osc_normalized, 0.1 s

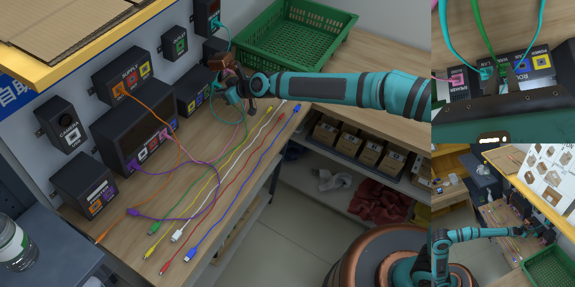R 925 -224 59, 80 -13 -59, 16 99 0, 16. Camera 551 615 906, 26 -57 -78, -91 -42 0

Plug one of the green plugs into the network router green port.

[0.015, -0.003, -0.006, 0.000, 0.000, 0.000, 1.00]
